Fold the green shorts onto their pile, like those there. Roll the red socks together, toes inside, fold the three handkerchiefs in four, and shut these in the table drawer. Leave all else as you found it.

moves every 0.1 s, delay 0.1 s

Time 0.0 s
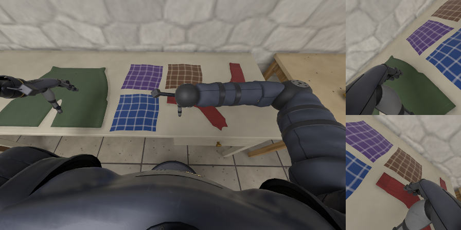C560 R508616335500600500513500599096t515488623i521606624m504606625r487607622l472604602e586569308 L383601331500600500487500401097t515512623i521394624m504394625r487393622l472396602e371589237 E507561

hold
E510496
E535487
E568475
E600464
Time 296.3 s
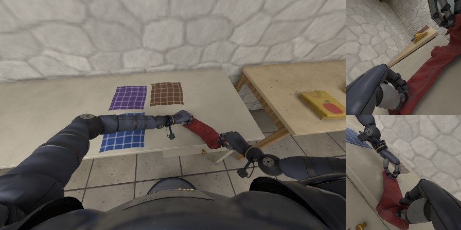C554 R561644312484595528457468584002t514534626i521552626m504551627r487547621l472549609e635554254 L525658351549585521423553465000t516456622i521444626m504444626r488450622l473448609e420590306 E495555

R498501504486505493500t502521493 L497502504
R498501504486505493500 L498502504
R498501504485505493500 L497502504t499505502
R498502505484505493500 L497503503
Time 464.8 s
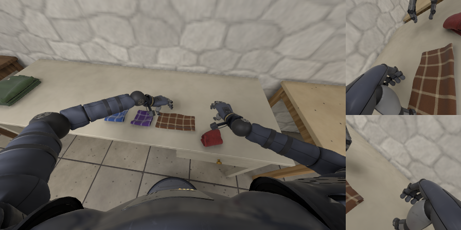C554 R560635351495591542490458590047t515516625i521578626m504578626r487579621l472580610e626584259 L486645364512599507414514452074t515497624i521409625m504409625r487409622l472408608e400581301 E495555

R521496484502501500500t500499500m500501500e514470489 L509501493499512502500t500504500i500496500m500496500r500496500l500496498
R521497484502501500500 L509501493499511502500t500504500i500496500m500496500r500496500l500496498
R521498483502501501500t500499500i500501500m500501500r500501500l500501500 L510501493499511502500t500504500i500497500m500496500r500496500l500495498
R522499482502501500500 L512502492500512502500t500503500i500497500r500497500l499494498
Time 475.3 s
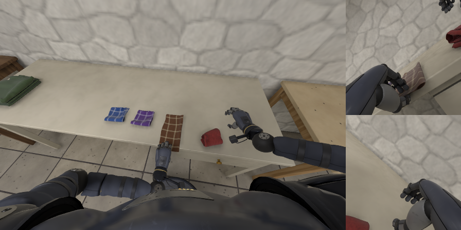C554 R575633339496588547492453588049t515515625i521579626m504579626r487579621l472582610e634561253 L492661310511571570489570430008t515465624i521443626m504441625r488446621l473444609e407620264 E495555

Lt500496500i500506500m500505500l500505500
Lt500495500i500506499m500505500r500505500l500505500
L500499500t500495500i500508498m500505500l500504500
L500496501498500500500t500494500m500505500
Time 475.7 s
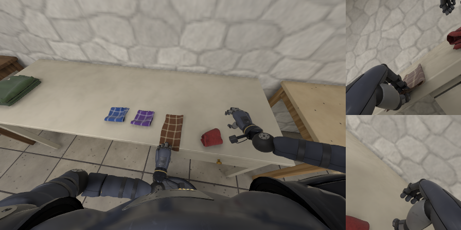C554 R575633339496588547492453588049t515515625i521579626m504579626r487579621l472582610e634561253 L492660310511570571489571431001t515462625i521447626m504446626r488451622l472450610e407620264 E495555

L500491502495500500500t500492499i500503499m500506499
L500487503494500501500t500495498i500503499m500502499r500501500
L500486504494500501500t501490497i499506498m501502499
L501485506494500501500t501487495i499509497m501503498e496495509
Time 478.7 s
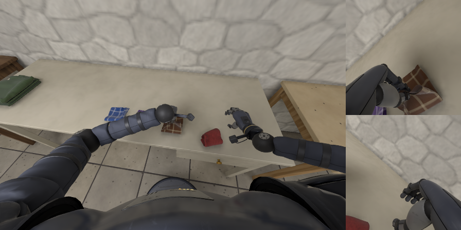C554 R575633339496588547492453588049t515515625i521579626m504579626r487579621l472582610e634561253 L498639344498600492482492402000t514460625i522449626m504449625r488453622l472451609e419600298 E495555

L503507519491500501500
L503509518492501501500
L503510516
L502511515499500500500
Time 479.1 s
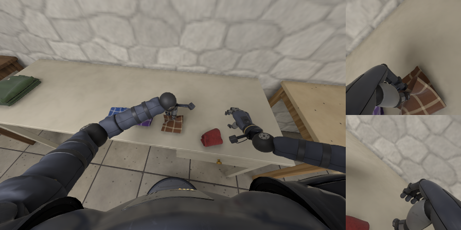C554 R575633339496588547492453588049t515515625i521579626m504579626r487579621l472582610e634561253 L500643352496598479482479404000t514460625i522449626m504449625r488453622l472451609e425598301 E495555

L501514513499500501500
L502515512
L502515510504500499500
L501515509507500498500
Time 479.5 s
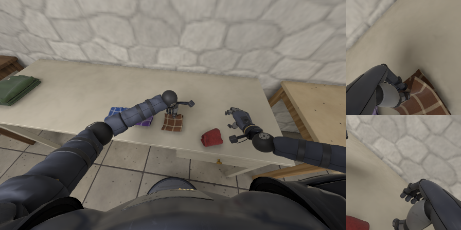C554 R575633339496588547492453588049t515515625i521579626m504579626r487579621l472582610e634561253 L501649357496598479482478404000t514460625i522449626m504449625r488453622l472451609e429599301 E495555

L501516508509500498500
L501515507509500499500e497506495
L500510503506500499500e497503497
hold
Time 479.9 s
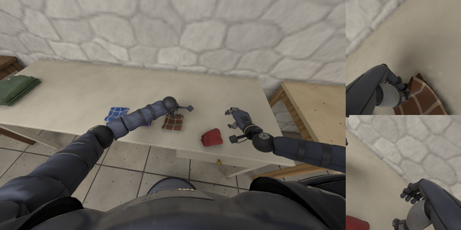C554 R575633339496588547492453588049t515515625i521579626m504579626r487579621l472582610e634560253 L501655361498600490481490402000t514460625i522449626m504449625r488453622l472451609e428601299 E495555

hold
hold
L501501500505500499500
L501502499510500498500
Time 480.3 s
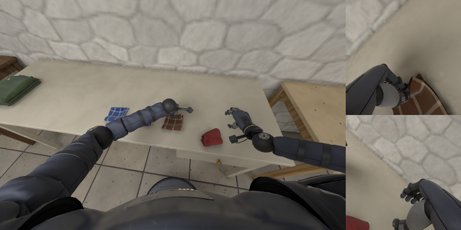C554 R575633339496588547492453588049t515515625i521579626m504579626r487579621l472582610e634561253 L501655361499600492481492402000t514460625i522449626m504449625r488453622l472451609e427602299 E495555

L500504498513500498500
L500505498515500497500
L501505498514500497500
L502504498512500498500t502485495
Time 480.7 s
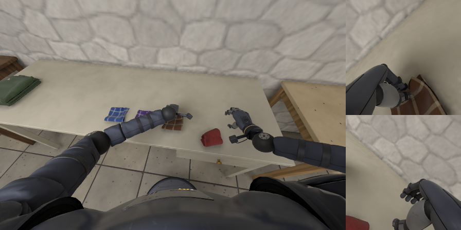C554 R575633339496588547492453588049t515515625i521579626m504579626r487579621l472582610e634561253 L502657361503599512481513403000t514460625i522449626m504449625r488453622l472451609e424607293 E495555

L501503500507500499500t501489496i498505498m500501499r500497500l500498500
L500502502t501495498i499501499m500499500r500495500l499495500
L499501503502500500500t501504499i499492500m500492500r500491500l499486501
L500500503503500500500t502500499i500495500m500496500r500494500l501495500
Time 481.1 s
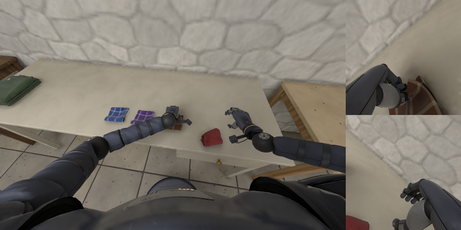C554 R575633339496588547492453588049t515515625i521579626m504579626r487579621l472582610e634561253 L502658362504598521481522404000t513461625i521449626m504448625r488449622l472447609e423609291 E495555

L500500502503500499500t502507499i500490498m500491500r500490500l501493499
L500499502503500499500t501504500i500495499m500497500r500495500l501498499
L500499502504500499500t500508500i500492500m500493500r500492500l500493500
L501499501504500499500t499505500i500496501m500496500l500494500
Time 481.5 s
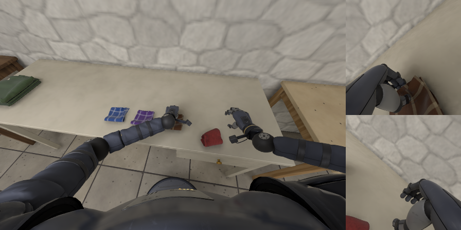C554 R575633339496588547492453588049t515515625i521579626m504579626r487579621l472582610e634561253 L502657363505596526482527405012t516466624i521440625m504440625r488440622l472439609e423609290 E495555

L500499501504500499500t500506500i500495500m500494500r500494500l500493500
L500498502504500500500t500504500i500497500e499500500
L500497505504500500500t500505500i500495500m500495500r500496500l500495500e500499502
L501496507504500499500t500505500r500496500e501499501
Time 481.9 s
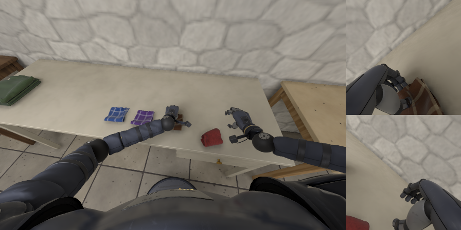C554 R575633339496588547492453588049t515515625i521579626m504579626r487579621l472582610e634561253 L503657364506595532482532407024t515472624i521434625m504434625r488433622l472431609e423610290 E495555

L502497508503500499500i500497500m500497500l500497500e503499501
L502498510t500504500i500497500m500497500r500496500l500497500e504498503
L501497510i500497500e504497506
L501496509499499500500t500503500i500497500m500497500r500497500l500497500
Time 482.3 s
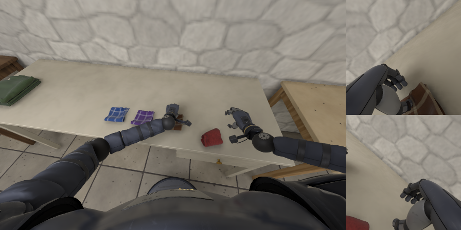C554 R575633339496588547492453588049t515515625i521579626m504579626r487579621l472582610e634561253 L503655368507593535482536408034t515477624i521430625m504429625r488428622l472427609e424609291 E495555

L501493506498500500500
L500490504498500501500i500498500m500498500l500498500
L500489502498500501500r500499500
L501489501498500500500t500502500m500499500r500499500l500498500
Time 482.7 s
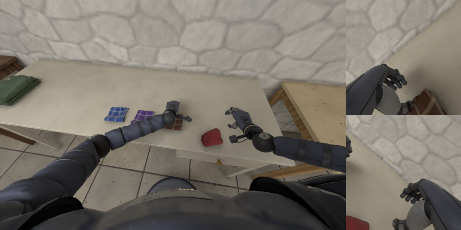C554 R575633339496588547492453588049t515515625i521579626m504579626r487579621l472582610e634560253 L504652371506594533482533407038t515479624i521427625m504427625r488426622l472424609e425607294 E495555

L500488501i500499500m500499500l500499500
L498488502499500500500t500503500i500498500m500498500r500498500l500498500
L491487504498499500500
L483485505498498500500t500503500i500497500m500497500r500497500l500497500
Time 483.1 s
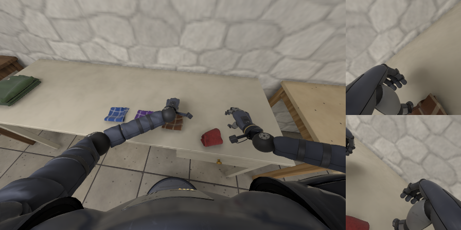C554 R575633339496588547492453588049t515515625i521579626m504579626r487579621l472582610e634560253 L503647371506595531482531407042t515482624i521425625m504425625r488424622l472422609e423605295 E495555

L477486505498497501500e484490503
L475489505498496501500t500503500i500497500m500497500r500497500l500497500e484490502
L474492505497496500500e484492500
L474493504497497500500t500503500i500497500m500497500r500497500l500497500e484494499
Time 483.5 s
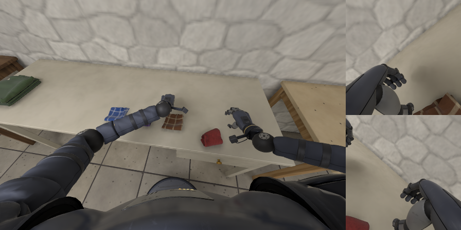C554 R575633339496588547492453588049t515515625i521579626m504579626r487579621l472582610e634561253 L493642374504596528487528405049t515485624i521422625m504422625r488421622l472419609e416601296 E495555

L474494504497497500500i500498500m500498500e484494499
L474495504497496500500t500502500i500498500m500498500r500497500l500498500e485493499
L473496504497496500500
L473496505497497501500t500502500i500497500m500498500r500498500l500498500
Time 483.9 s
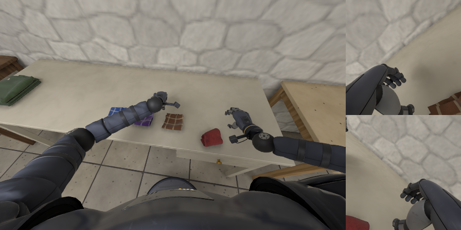C554 R575633339496588547492453588049t515515625i521579626m504579626r487579621l472582610e634561253 L482639375503597524492524403054t514487624i521419625m504419625r487418622l472416609e409598295 E495555

L473497505497497501500i500498500m500498500
L473498504497497500500t501503500i500497500m500497500r500498500l501497500
L473499504497497500500r500498500
L475498504498497500500
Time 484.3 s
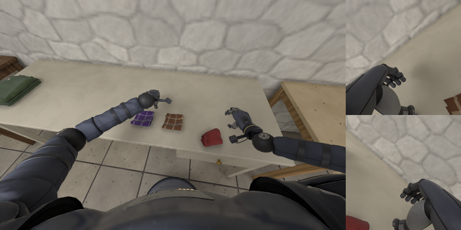C554 R575633339496588547492453588049t515515625i521579626m504579626r487579621l472582610e634561253 L471639377501598520496520402058t515489624i521417625m504417625r487417622l472414609e405596294 E495555

L485499502499498500500
L495500500
hold
hold
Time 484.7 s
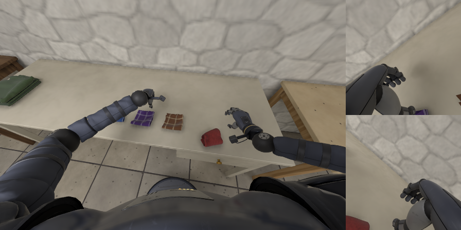C554 R575633339496588547492453588049t515515625i521579626m504579626r487579621l472582610e634561253 L464638378501598518498518402060t515490624i521416625m504416625r487415622l473413609e401595293 E495555

B499500499
L500500500 B492500495
B480500487
R500499497 B466501477
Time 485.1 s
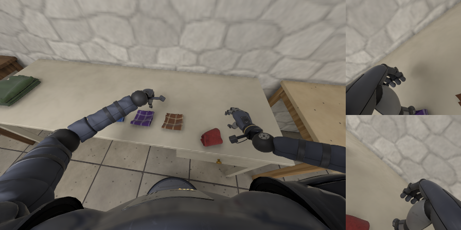C554 R575634339496588547492453588049t515515625i521579626m504579626r487579621l472582610e635561249 L465639377501598517498517402060t515490624i521416625m504416625r487415622l473413609e402595290 E495555

L502496496 B454501468
R502498495 B445502464
B441502462
L500500499 B441502461
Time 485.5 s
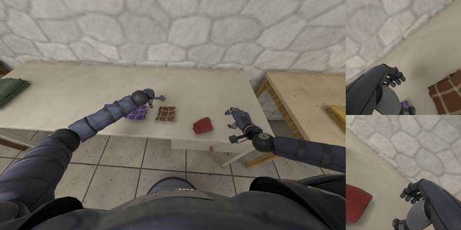C554 R575633339496588547492453588049t515515625i521579626m504579626r487579621l472582610e634561248 L465638378500598518498518402060t515490624i521416625m504416625r487415622l473413609e402595291 E495555

B445502464
R499500500 B452501469
B462501476
L498501502 B476501484
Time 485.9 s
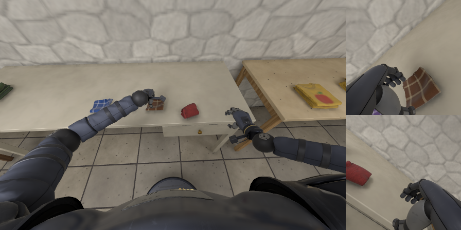C554 R575633339496588547492452588049t515515625i521579626m504579626r487579621l472582610e634560251 L465638379500598518498518402060t515491624i521416625m504416625r487415622l473413609e402595293 E495555

R498501504 B490500493
L498503504
L498503504499500500500
hold
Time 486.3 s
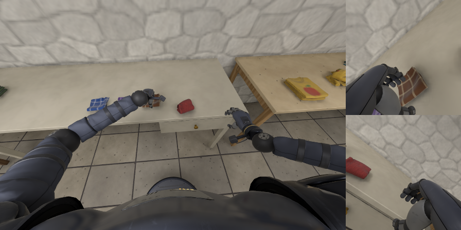C554 R575633339496588547492453588049t515515625i521579626m504579626r487579621l472582610e634561253 L465638378500598518498518402060t515491624i521416625m504416625r487415622l473413609e401595293 E495555

hold
hold
hold
hold
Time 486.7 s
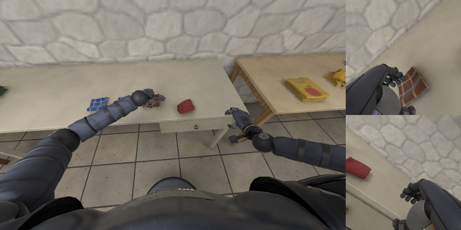C554 R575633340496588547492453588049t515515625i521579626m504579626r487579621l472582610e634561254 L464638378500598518498518402060t515491624i521416625m504416625r487415622l473413609e401595293 E495555

hold
R500501500
R500505499e500505500 L500498499e499503501
R500509499e500509500 Le498506502
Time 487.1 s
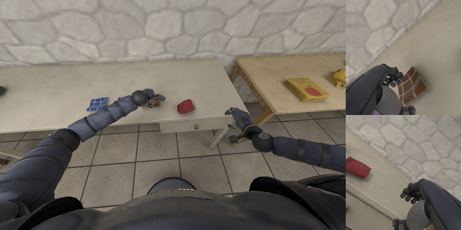C554 R575634339496588547492453588049t515515625i521579626m504579626r487579621l472582610e634562253 L464638378500598517498517402060t515491624i521416625m504416625r487415622l473413609e401595293 E495555

R500511500e500511500 Le498508503
R500514501e500513500 Le498509503
R500517500e500517500 Le498510504
R500518500e500519500 Le498511504
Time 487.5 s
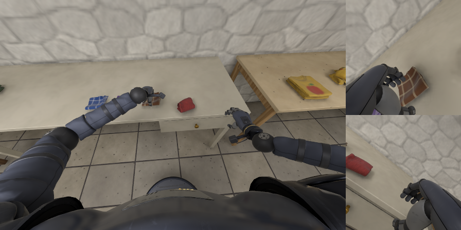C554 R575634339496588547492453588049t515515625i521579626m504579626r487579621l472582610e634562253 L464632378500598517498517402060t515491624i521416625m504416625r487415622l473413609e400593294 E495555

R500519499e500519500 Le498512504
R500520500e500520500 Le498512505
R500520500e500520501 Le499512505
R499519500e500519501 Le499512505
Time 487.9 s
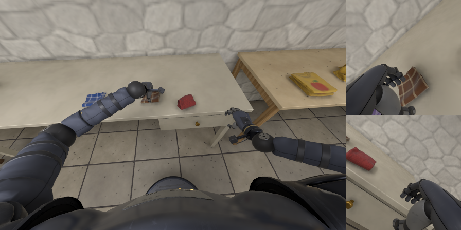C554 R575633339496588547492453588049t515515625i521579626m504579626r487579621l472582610e634562253 L464623378500598518498518402060t515491624i521416625m504416625r487415622l473413609e400590296 E495555

R500517500e500518500 L500500500e499511504
R500515500e500516500 Le499509504
R500513500e500513500 Le500507503
R500510500e500510500 Le500506502
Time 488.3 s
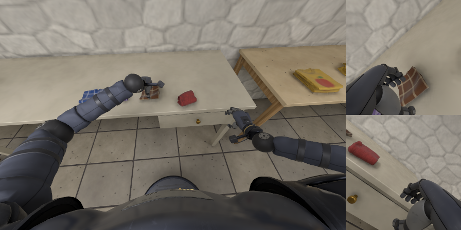C554 R575633339496588547492453588049t515515625i521579626m504579626r487579621l472582610e634561253 L464615378500598518498518402060t515491624i521416625m504416625r487415622l473413609e399587298 E495555

R500507500e500507500
hold
hold
hold
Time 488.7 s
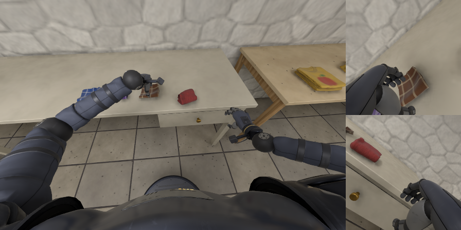C554 R575633339496588547492453588049t515515625i521579626m504579626r487579621l472582610e634561253 L464613378500598517498517402060t515491624i521416625m504416625r487415622l473413609e399585298 E495555

L500501500
hold
R500501500
R494508499504500500500
R487517497510500501500m500499500l500499500
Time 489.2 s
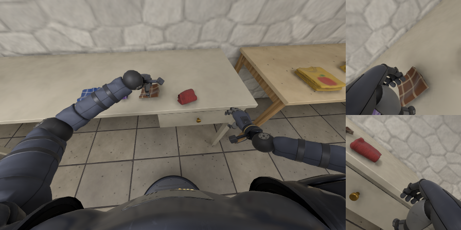C554 R574635339496587549492451587049t515515625i521579626m504579626r487579621l472582610e634564252 L464613378500598517498517402060t515491624i521416625m504416625r487415622l473413609e399585298 E495555

R483522496514500502500i500499500
R482523497515500502500t500501500r500499500
R482523498515500501500
R482523498515500501500m500499500
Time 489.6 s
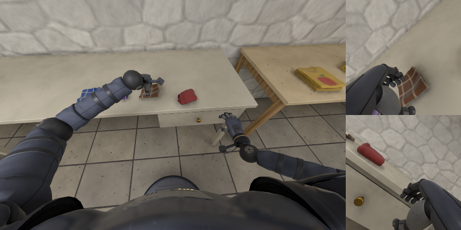C554 R566644339494574566493433574048t515515625i521578626m504578626r487579621l472581610e626586245 L464613378500598517498517402060t515491624i521416625m504416625r487415622l473413609e399585298 E495555

R482522498514500501500
R482522499514500502500t500501500i500499500r500499500
R483522500515500502500l500499500
R483522500515500501500l500500499
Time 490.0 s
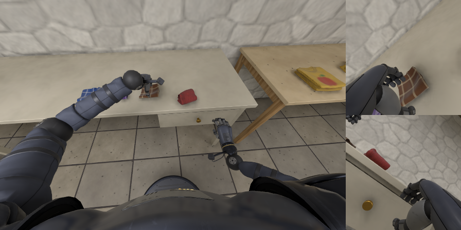C554 R559653339493558581495419558047t515516625i521577626m504577626r487578621l472580610e615604240 L464613378500598517498517402060t515491624i521416625m504416625r487415622l473413609e399585298 E495555

R482522502514500501500l500499500
R482522504514500501500t500501500
R482522508513500501500l500499500
R482521513511500501500i500499500m500499500r500499500
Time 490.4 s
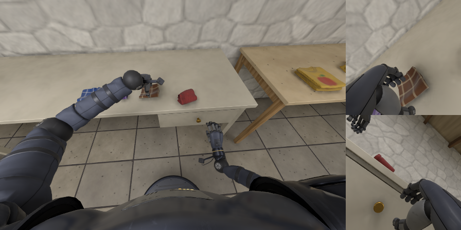C554 R551662342492540592497408539046t515517625i521577626m504577626r487578621l472579609e601617244 L464613378500598517498517402060t515491624i521416625m504416625r487415622l473413609e399585298 E495555

R483520517510500501500
R484519519510500501500
R489513514507500501500
R496505506
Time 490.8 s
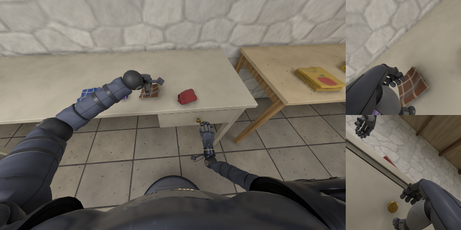C554 R544669349492526596498403526045t515517625i521576626m504576626r487577621l472579609e586625254 L464613378500598517498517402060t515491624i521416625m504416625r487415622l473413609e399585298 E495555

hold
hold
hold
hold
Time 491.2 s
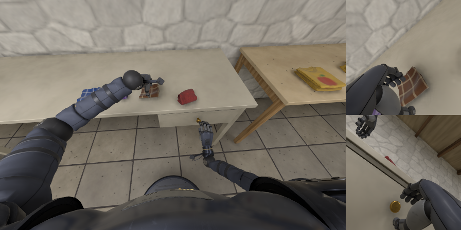C554 R544669349492526596498403526045t515517625i521576626m504576626r487577621l472579609e585625255 L464613378500598517498517402060t515491624i521416625m504416625r487415622l473413609e399585298 E495555

R500500504501500500500
R499500507502500500500
R498500510502500500500
R499500511503500500500
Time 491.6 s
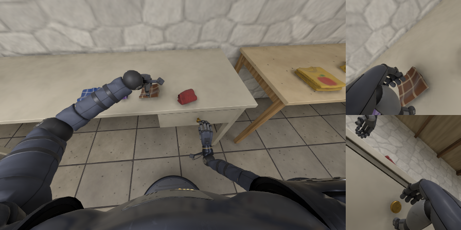C554 R544669352492524597498403524045t515517625i521576626m504576626r487577621l472579609e583625257 L464613378500598517498517402060t515491624i521416625m504416625r487415622l473413609e399585298 E495555

R499500512503500500500
R499501513503500500500
R499500513503501500500
R498500512503501500500
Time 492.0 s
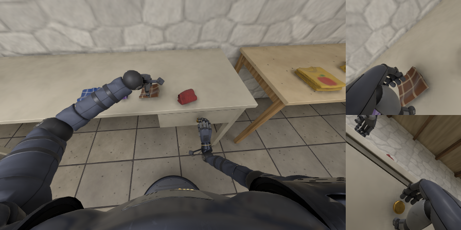C554 R543669357492519598498402519045t515517625i521576626m504576626r487577621l472579609e578626263 L464613378500598517498517402060t515491624i521416625m504416625r487415622l473413609e399585298 E495555

R498500510503500501500
R499499508t500503500i500497500m500497500r500497500l500497500
R500500505501500500500t501506499i500496499m500498499
R500500503t501514498i499492499m500496499r500496500l500496500
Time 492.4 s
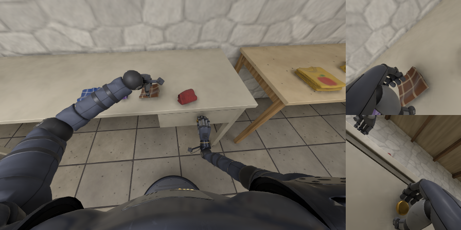C554 R543669361492515598499401515040t515520624i521575625m504574625r487575621l472577609e574626267 L464613378500598518498518402060t515491624i521416625m504416625r487415622l473413609e399585298 E495555

R500501503t502523494i499487497m500493498l500497500
R500501503t503531490i499483496m501491498r500494500l500494500
Rt502527489
Rt502525491i500487497m500494499r500494500l500494500
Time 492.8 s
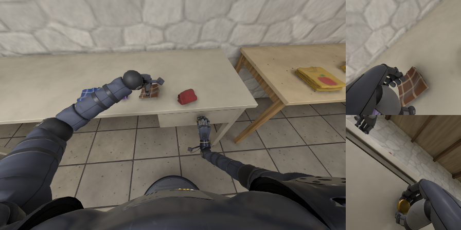C554 R543669361492516598499401516021t516530623i520566624m505566623r487569621l472571609e573626267 L464613378500598517498517402060t515491624i521416625m504416625r487415622l473413609e399585298 E495555

Rt502526490i500486496m500495499r500496500
Rt502529489i500484496m500495499r500496500l500497500
Rt503530487i499484495m500495499r500496500l500496500
Rt503531487
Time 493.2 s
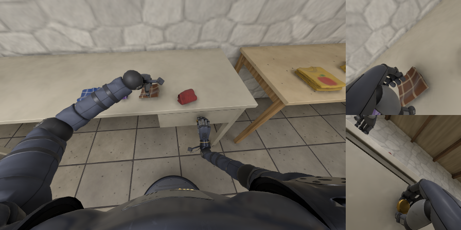C554 R543669361492515599499401515019t516529623i521565624m504562623r487564621l472566609e573626267 L464613378500598517498517402060t515491624i521416625m504416625r487415622l473413609e399585298 E495555

hold
R500498502
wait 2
R500499500
R500500498
R500500495
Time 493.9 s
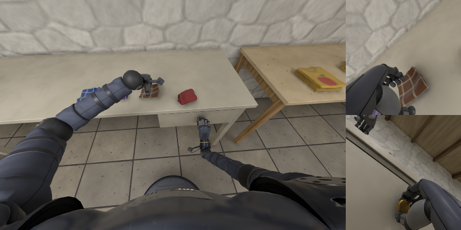C554 R543669361492515599499401515019t516530623i520565624m504562623r487562621l472564609e573626267 L464613378500598517498517402060t515491624i521416625m504416625r487415622l473413609e399585298 E495555

R501499492
R501499488
R501499484
R501499480
